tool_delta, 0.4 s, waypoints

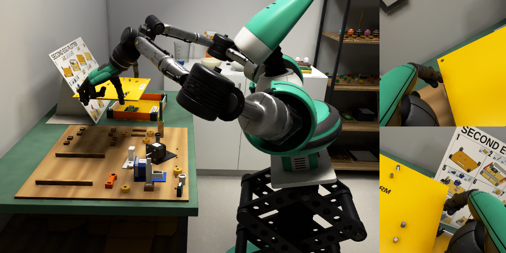R -233 345 1299, -3 98 -21, -99 0 13, 82, tips 11 0 125, 20 98 125, 6 97 125, -10 41 61, -22 39 56. L -245 345 1022, -1 98 20, 100 0 3, 90, tips 15 5 124, 23 -100 125, 7 -99 126, -10 -40 66, -21 -39 60. Base. Camera 1378, 1 38 92, 100 -3 0

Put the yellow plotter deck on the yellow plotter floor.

R435484485500500500504t504497500i503500500m500501500r500500501l501500502 L568524512499501501501t508501500i502500499m500500500r500499500l500500500 B500500500
